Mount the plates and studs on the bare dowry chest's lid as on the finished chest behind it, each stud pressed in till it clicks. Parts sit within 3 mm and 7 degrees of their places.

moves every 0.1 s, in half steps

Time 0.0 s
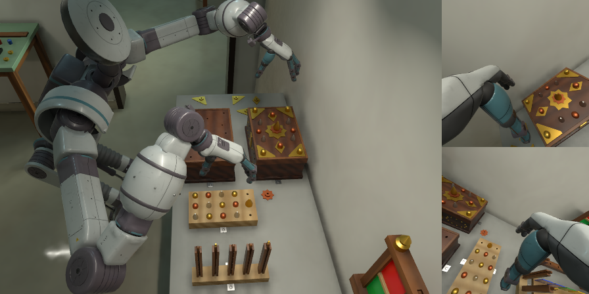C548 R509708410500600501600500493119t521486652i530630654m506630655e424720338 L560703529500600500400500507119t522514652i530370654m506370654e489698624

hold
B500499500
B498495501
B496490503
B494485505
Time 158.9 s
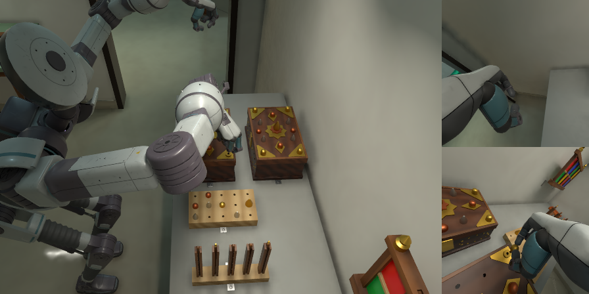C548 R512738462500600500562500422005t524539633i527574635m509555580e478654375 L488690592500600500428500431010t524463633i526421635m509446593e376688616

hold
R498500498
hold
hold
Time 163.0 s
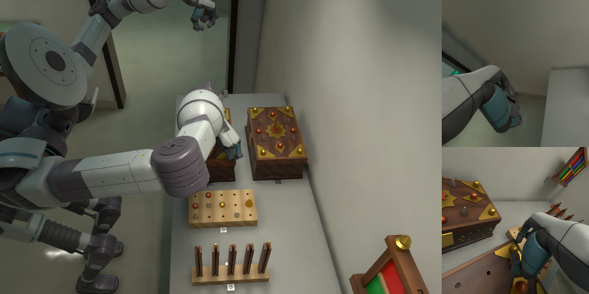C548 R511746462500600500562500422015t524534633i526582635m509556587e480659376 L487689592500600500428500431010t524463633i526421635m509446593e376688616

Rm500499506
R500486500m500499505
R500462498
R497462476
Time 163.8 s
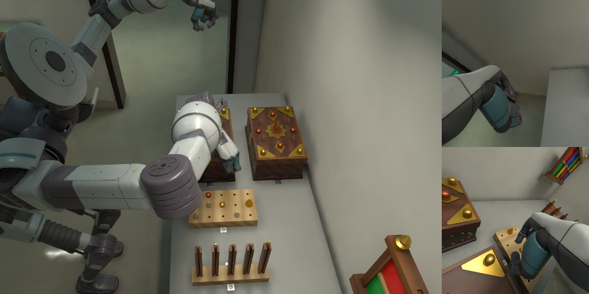C548 R509746444501600500559500420012t524535633i526581635m509554592e476657360 L488689592500600500428500431010t524463633i526421635m509446593e376688616

R487548405498506500500e481518421
R487554409498506502500m500500501e483526427
R487560413500506502500e482532431
R491562428500504500500
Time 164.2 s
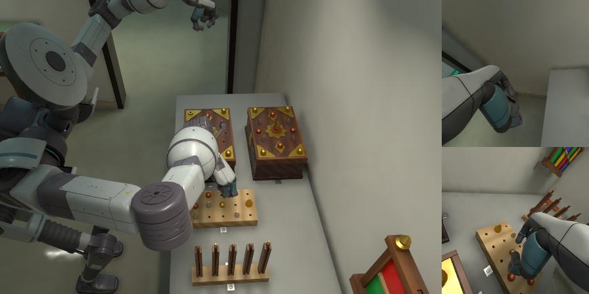C548 R507757425500600500556500417012t524535633i526581635m509554593e472662345 L487689592500600500428500431010t524463633i526421635m509446593e376689616

R494558450500504500500
R497542474
hold
R500504500498500500500
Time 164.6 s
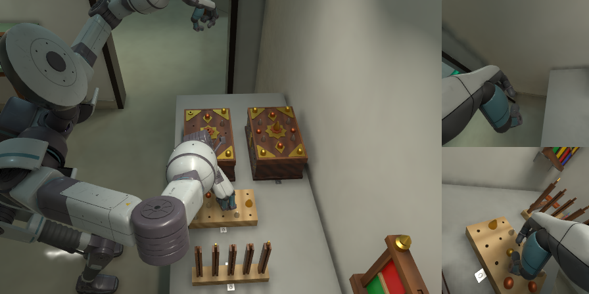C548 R506764420500600500555500417012t524535633i526581635m509554593e471668339 L488689592500600500428500431010t524463633i526421635m509446593e376689616

hold
R500500500
hold
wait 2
R498514500
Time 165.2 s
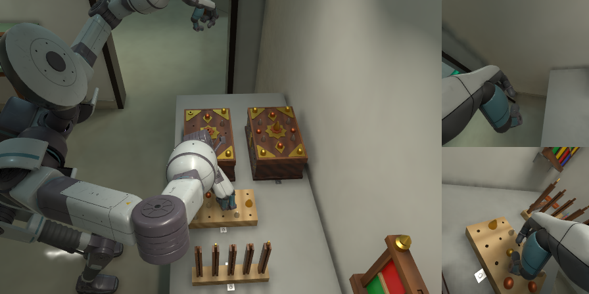C548 R506764420500600500555500417012t524535633i526581635m509554593e471667340 L488689592500600500428500431010t524463633i526421635m509446593e376689616

R498530500
R498538500
R500532500
R500520500
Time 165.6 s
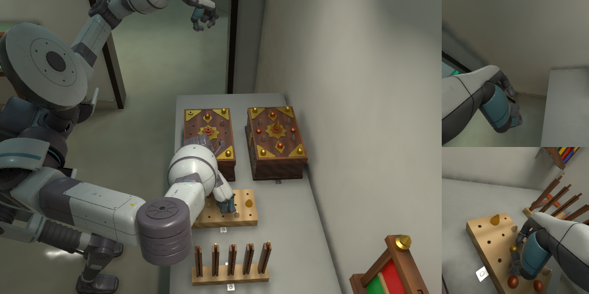C548 R506771420500600500555500417012t524535633i526581635m509554593e473671341 L488689592500600500428500431010t524463633i526421635m509446593e376689616

hold
hold
Rt500502500i500499500
Rt500505500i500495500
hold
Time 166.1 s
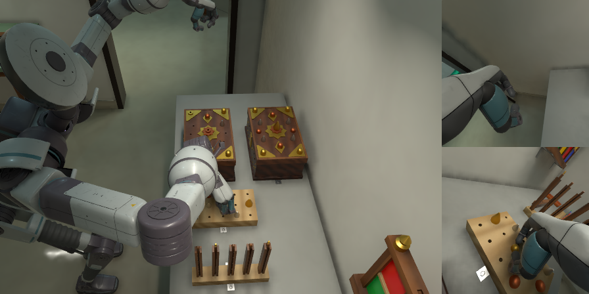C548 R506771420500600500555500417010t524537633i526580635m509554593e473672341 L487689592500600500428500431010t524463633i526421635m509446593e376689616

Ri501495500
Ri501495500
Rt500498499i500498499
Rt501504497i501495497m500500497
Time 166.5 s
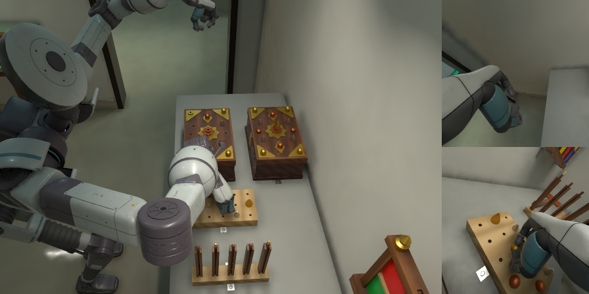C548 R506771420500600500555500417006t524539633i527575635m509554593e473672341 L487689592500600500428500431010t524463633i526421635m509446593e376689616

Rt501510495i501491495m500499496
Rt501512495i502490495
Rt501513495i502488495m500500496
Rt501514495m500500496
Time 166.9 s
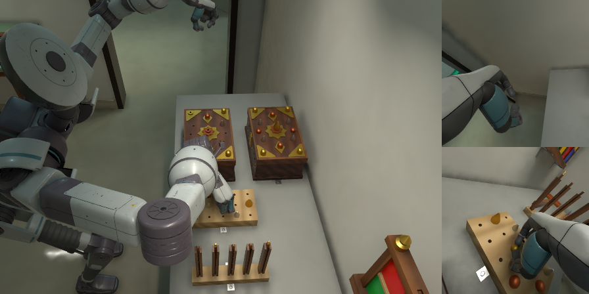C548 R506771420500600500555500417005t524539633i527575635m509554589e473672341 L487689592500600500428500431010t524463633i526421635m509446593e376689616

Ri502487494m500500496
Rm500500496
R500498500
R500478500m500500496e494480498
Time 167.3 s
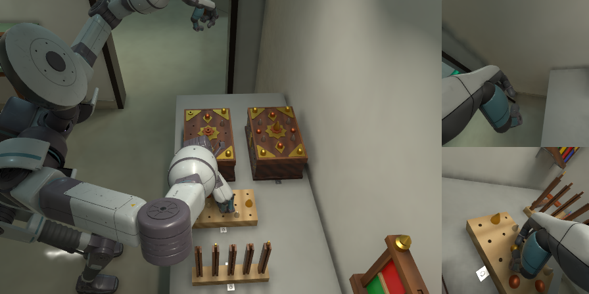C548 R506771420500600500555500417004t524540633i527575635m509554584e473672341 L487689592500600500428500431010t524463633i526421635m509446593e376689616

R500452500
R498426510m500500497
R493414522
R486412548m500501498e497450530
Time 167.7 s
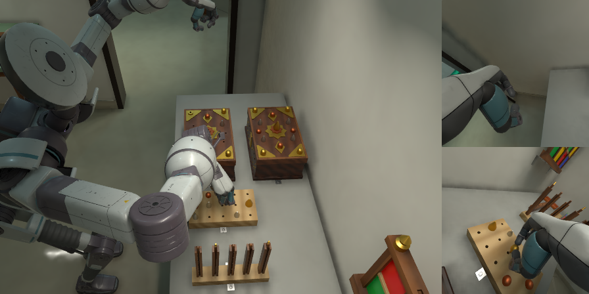C548 R505758422500600500555500417004t524540633i527575635m509554580e471664340 L487689592500600500428500431010t524463633i526421635m509446593e376689616

R480420567e506450554
R473432585e513456571
R471440593e517464581
R468452597e519472589
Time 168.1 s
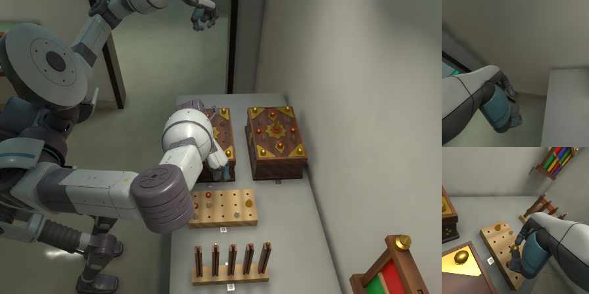C548 R500743438500600500555499417005t524540633i527575635m509555579e473655354 L487689592500600500428500431010t524463633i526421635m509446593e376689616

R466458599e517474593
R466466603e514476597
R466468605e512482599
R464474605e508484598
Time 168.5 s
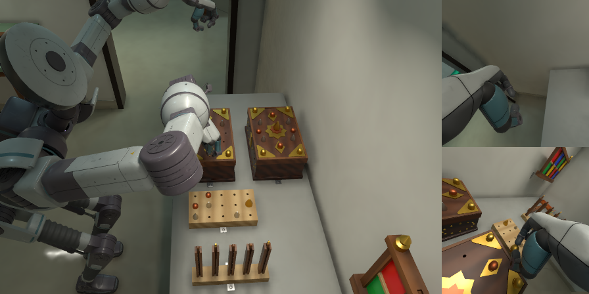C548 R493735459500600499555499417005t524540633i527575635m509555579e476650374 L488689592500600500428500431010t524463633i526421635m509446593e376688616

R464478605e504486598
R466480605e500490604
R464484605e498496604
R464488607502500500500e494498602
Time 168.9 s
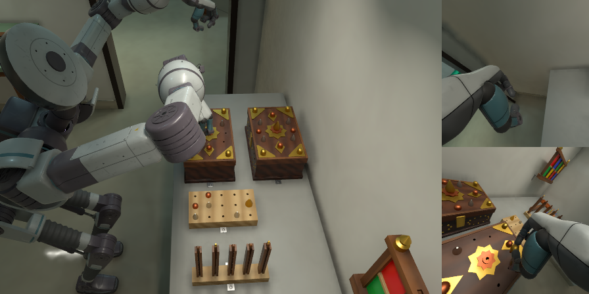C548 R485731481500600499555499417005t524540633i527575635m509555579e476648396 L488689592500600500428500431010t524463633i526421635m509446593e376689616

R464492607e494510604
R464498607e504542600
R464504607e502550600
R466514605e490538604
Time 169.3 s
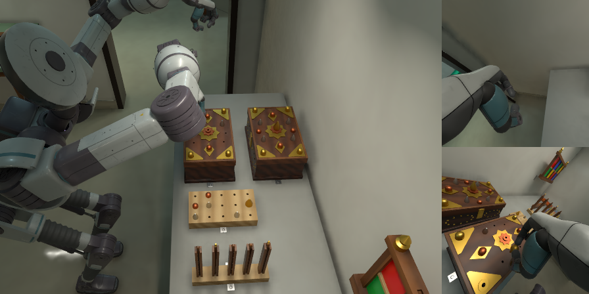C548 R477730503500600499555499417005t524540633i527575635m509555579e476654418 L487689592500600500428500431010t524463633i526421635m509446593e376688616

R466522601e478522601
R471532579e483526579
R480538551e490526552
R493526522
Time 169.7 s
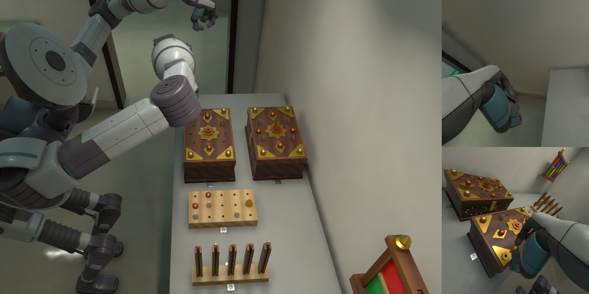C548 R471736520500600499555499417005t524540633i527575635m509555579e472659435 L487689592500600500428500431010t524463633i526421635m509446593e376689616

R500510504
hold
hold
hold
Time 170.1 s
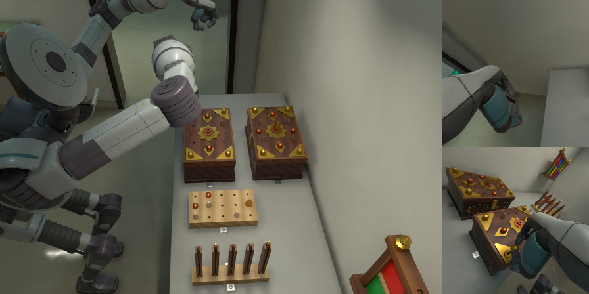C548 R471738521500600500555500417005t524540633i527575635m509555579e472660436 L488689592500600500428500431010t524463633i526421635m509446593e376689616

hold
hold
hold
R500508500
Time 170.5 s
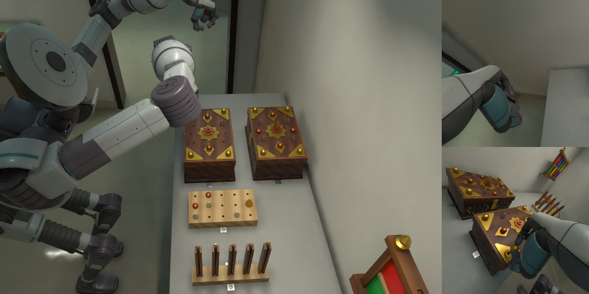C548 R471738521500600500555500417005t524540633i527575635m509555579e472660435 L488689592500600500428500431010t524463633i526421635m509446593e376689616

R500518500
R500524500
R500522500
hold
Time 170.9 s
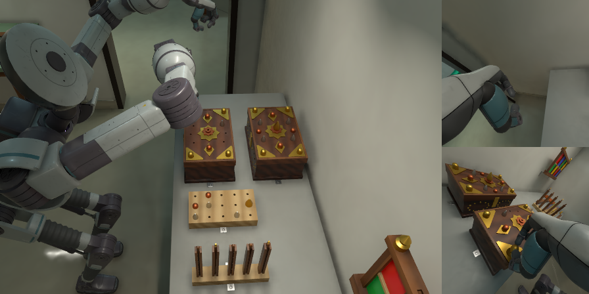C548 R471742521500600500555500417005t524540633i527575635m509555579e473662436 L488689592500600500428500431010t524463633i526421635m509446593e376689616

R500504500
hold
hold
R500518500t503520489i504481489m500501500
R500534502t504525486i505477486e512538502
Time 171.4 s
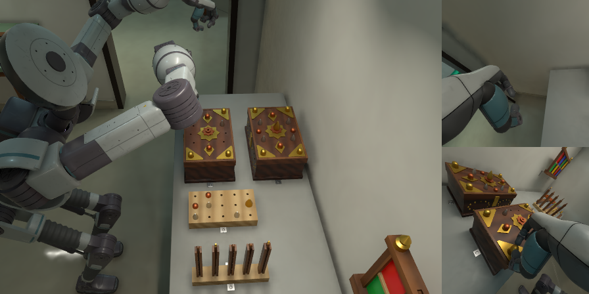C548 R471745521500600500555500417005t524540633i527575635m509555579e473663436 L487689592500600500428500431010t524463633i526421635m509446593e376689616

R500542502t504526485i505475485e518560503
R500538500e514548501
R502534500t503526486e506528504
R502532502e504520502
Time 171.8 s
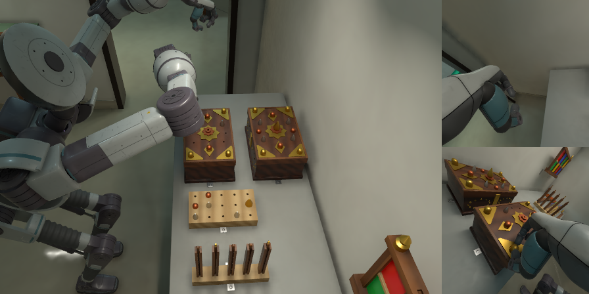C548 R471747521501600500555500417006t525539632i527575635m509556579e476670436 L487689591500600500428500431010t524463633i526421635m509446593e376689616

Re502516506
hold
R502530502
R502520502
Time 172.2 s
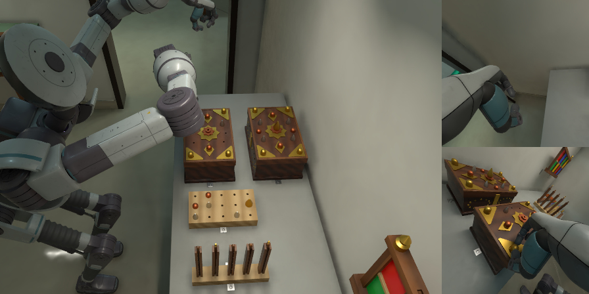C548 R471747521501600500555500417006t525539633i527575635m509556579e476670436 L487689591500600500428500431010t524463633i526421635m509446593e376689616

R502510502
R502502500
R500498500
R500496500
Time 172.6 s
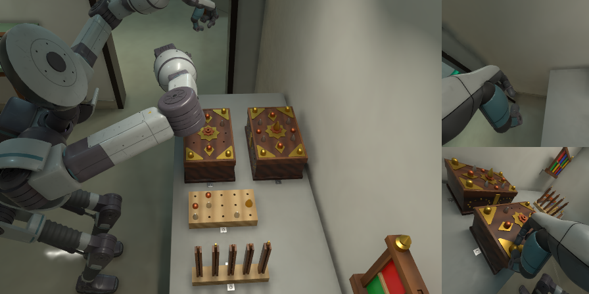C548 R471746521500600500555500417005t525540634i527574636m509556579e476670436 L488689592500600500428500431010t524463633i526421635m509446593e376689616

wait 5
R500496500
hold
hold
hold
R500498500t501514493i502486492
Rt500500499i500499500
R500500500t500499500i500501500
R500496500
R500474496t500499500i500502500
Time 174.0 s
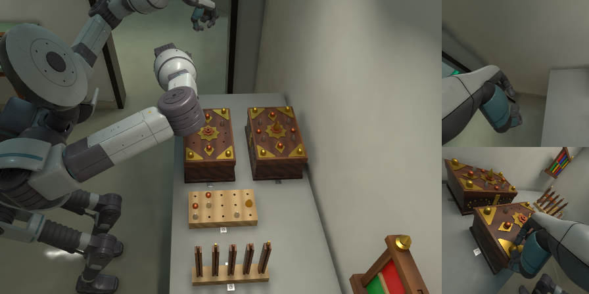C548 R471746521500600500555500417006t525539634i527575637m509556579e475669436 L487689592500600500428500431010t524463633i526421635m509446593e376689616

R503454486t500498500i500502500
R504456452t500496499i500505499m500499506
R507474414t499500499i499501499m500500507
R510488390500498500500t499498499i499503499m500500507
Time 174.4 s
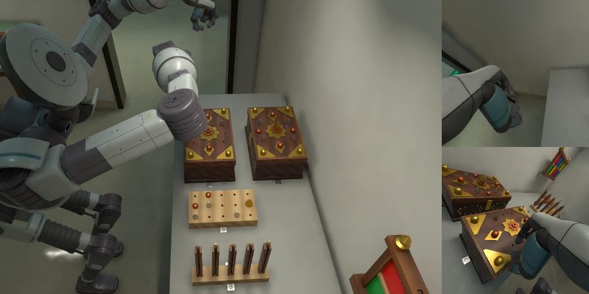C548 R472738509501600500556500417009t525537633i526578636m509555585e477664426 L487689592500600500428500431010t524463633i526421635m509446593e376689616

R512494386m500500507e520476391
R512498386500498502500t500499500m500499506e500442398
R510498388498498502500m500499505e482412401
R508500386498498500500e482430401
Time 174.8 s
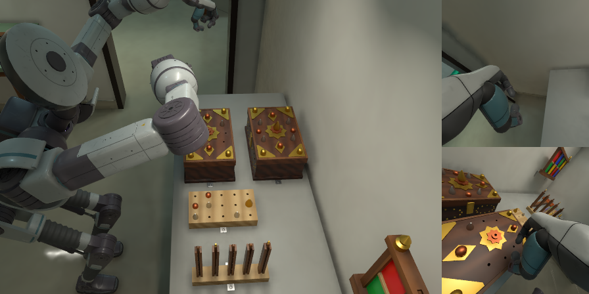C548 R475737485501600500557500418011t524536633i526580635m509554592e478654404 L488689592500600500428500431010t524463633i526421635m509446593e376689616

R508502386498498500500e492468396
R512506386498498502500m500500501e496490392
R514510386498498502500e494498388
R512510388e490504388
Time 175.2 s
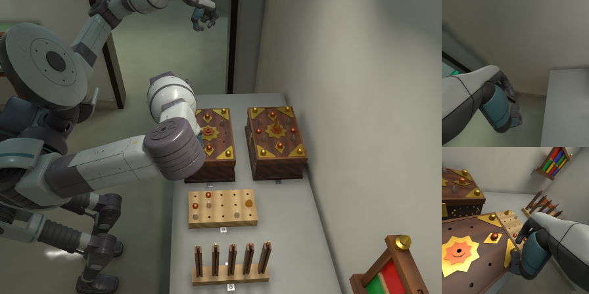C548 R477739462501600500559500419011t524536633i526580635m509554593e476649381 L488689592500600500428500431010t524463633i526421635m509446593e376689616

R508512390500498500500e484506387
R508516390
R510520390498498500500
R510526390
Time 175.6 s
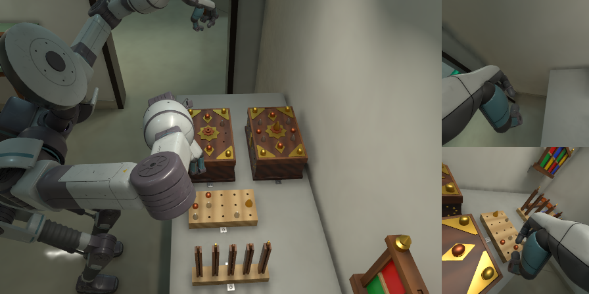C548 R479742439501600500560500420011t524536633i526580635m509554593e473652357 L487689592500600500428500431010t524463633i526421635m509446593e376689616

R510528392498498500500e466520391
R510536394498498500500e462522393
R508544398498496500500e460530396
R507558406e465542409
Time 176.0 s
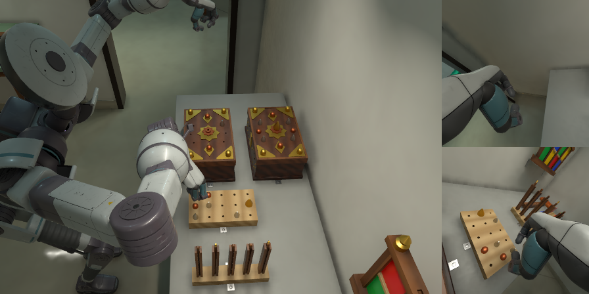C548 R481751417500600500562500421011t524536633i526580635m509554593e465658334 L487689592500600500428500431010t524463633i526421635m509446593e376689616

R507568420e473546423
R504570446500498500500e486544455
R501562472
R500538490
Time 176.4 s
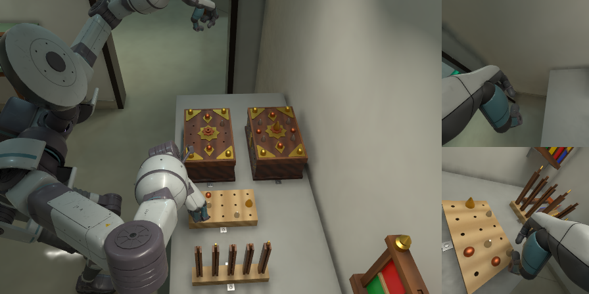C548 R482764407500600500562500422011t524536633i526580635m509554593e461667323 L488689592500600500428500431010t524463633i526421635m509446593e376689616

hold
hold
hold
hold
hold
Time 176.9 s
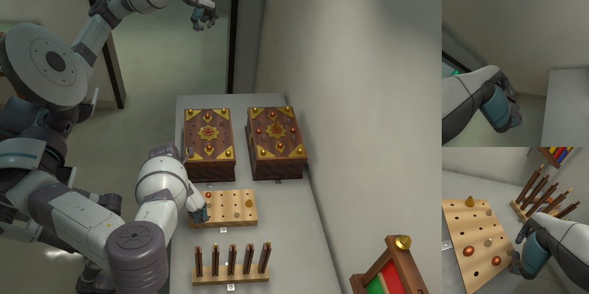C548 R482765407500600500562500422011t524536633i526580635m509554593e462668323 L487689592500600500428500431010t524463633i526421635m509446593e376689616

hold
R500516500
R500530500
R500538500
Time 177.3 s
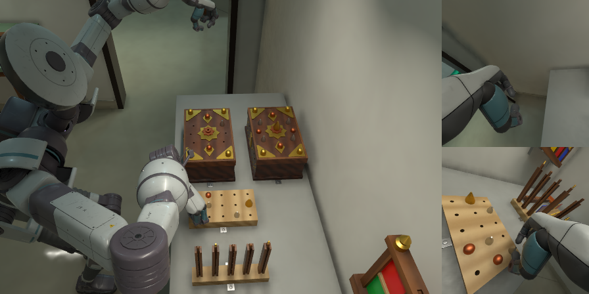C548 R482769407500600500562500422011t524536633i526580635m509554593e463670324 L487689592500600500428500431010t524463633i526421635m509446593e376689616

R502532500
R500520500
hold
hold
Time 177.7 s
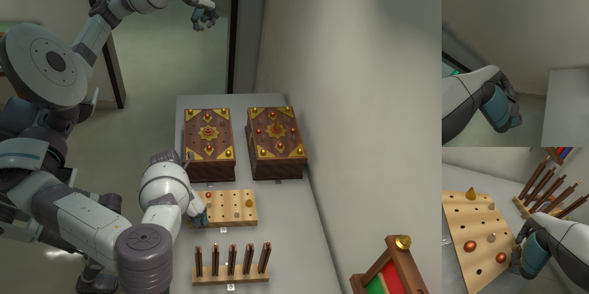C548 R482772407500600500562500422011t524536633i526580635m509554593e464673325 L488689592500600500428500431010t524463633i526421635m509446593e376689616

Rt500501500i500498500
Rt500505500i501495500
hold
Ri501495500
Rt500498500i500499500
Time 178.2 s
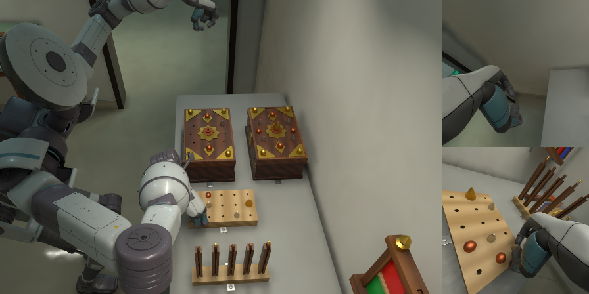C548 R482772407500600500562500422005t524540634i527576636m509554593e464673325 L488689592500600500428500431010t524463633i526421635m509446593e376689616

Rt500502498i500495498m500500498
Rt501508496i501491495m500499496
Rt501513494i502488493
Rm500500496
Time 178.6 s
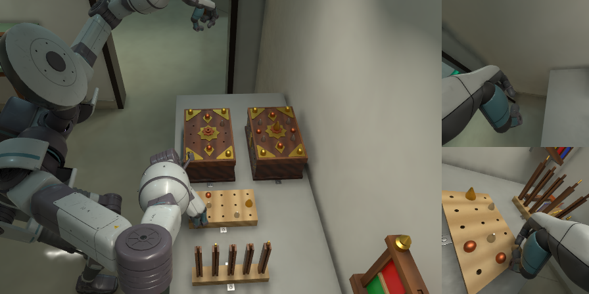C548 R482772407500600500562500422003t524540633i527573635m509553590e464673325 L488689592500600500428500431010t524463633i526421635m509446593e376689616

Rt501514494i502488494m500500496
Rt502514494m500500496
Rm500500496
Rm500500496
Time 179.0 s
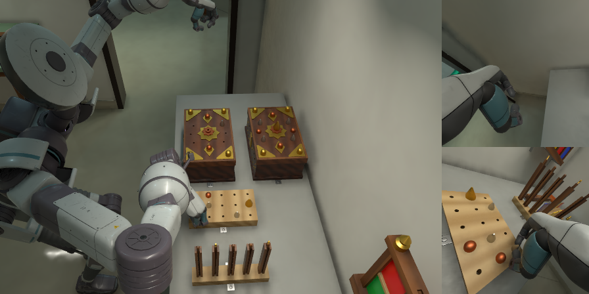C548 R482772407500600500562500422003t524540633i527574635m509554585e464673325 L487689592500600500428500431010t524463633i526421635m509446593e376689616

R500496500
R500476500m500500496
R500450502e486466497
R500426510500504500500e486448505
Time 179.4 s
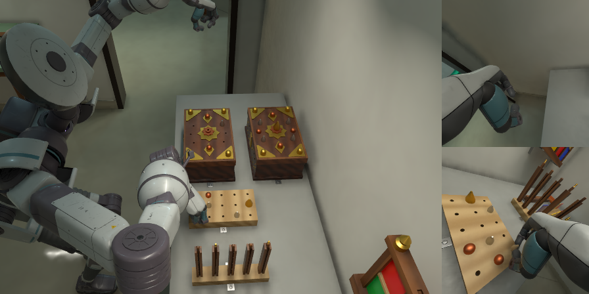C548 R482767407500600500562500422003t524540633i527574635m509554580e462669324 L488689592500600500428500431010t524463633i526421635m509446593e376689616

R499412524500508500500m500502499
R498410550500512500500
R497420572498514500500
R497432590498512502500e536452597
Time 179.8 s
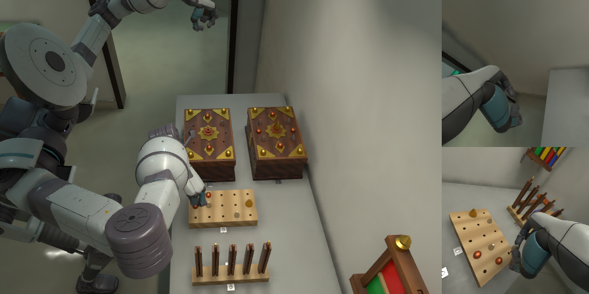C548 R482749416501600500556499417004t524540633i527574635m509556579e464659332 L487689592500600500428500431010t524463633i526421635m509446593e376688616

R494442600500512502500e536456605
R494452606500512500500e536462611
R492460608500514500500e534470615
R492468610500514502500e530476617
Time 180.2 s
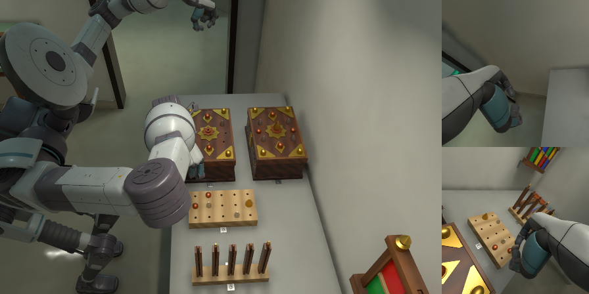C548 R480739437501600499548499412004t524540633i527574635m509556579e471650355 L487689592500600500428500431010t524463633i526421635m509446593e376688616

R494472612500512502500e524482617
R494478614502512500500e520490617
R494482614502512500500e514492617
R492486612502512500500e510498618
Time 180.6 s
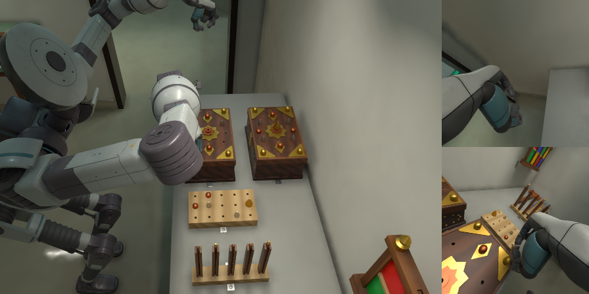C548 R479734458500600499541499409004t524540633i527574635m509556579e475647380 L488689592500600500428500431010t524463633i526421635m509446593e376689616

R492492612500512500500e506502616
R492498614502512500500e502508616
R494504616502512500500e498512614
R494514612502512498500e506542608
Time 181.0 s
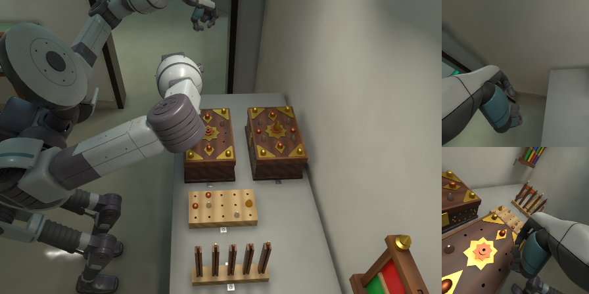C548 R477733485500600499531499405004t524540633i527574635m509556579e476649404 L488689592500600500428500431010t524463633i526421635m509446593e376688616

R492524606500512498500e510564598
R495536580502510500500e507560580
R498542552502508500500
R499528524
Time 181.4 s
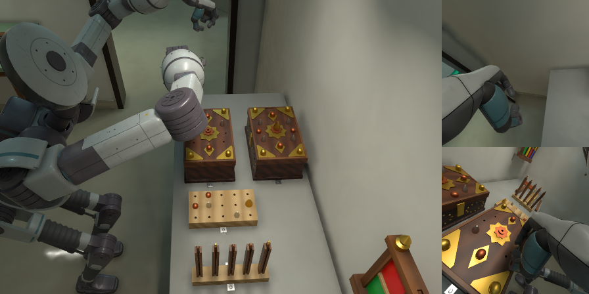C548 R476740502500600499524499403004t524540633i527574635m509556579e477660422 L488690592500600500428500431010t524463633i526421635m509446593e376689616

R498510506
hold
R500500498
hold
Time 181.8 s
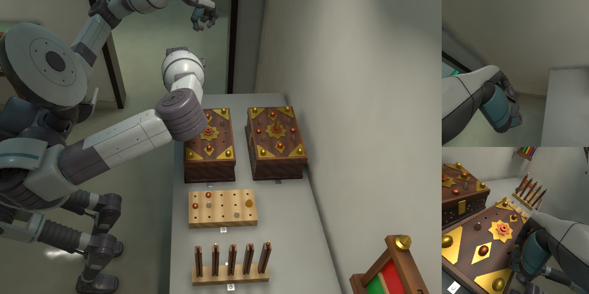C548 R475741503500600500524500403004t524540633i527574635m509556579e477661423 L487689592500600500428500431010t524463633i526421635m509446593e376689616

hold
hold
hold
R500508500e506516498
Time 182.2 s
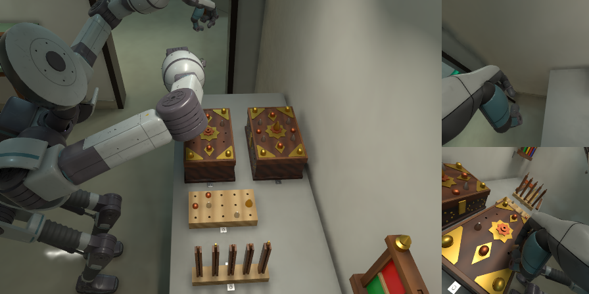C548 R475741503500600500524500403004t524540633i527574635m509556579e477661423 L487689592500600500428500431010t524463633i526421635m509446593e376689616

R500518500e510530500
R500526500e512538500
R500522500e512538498
R498512500
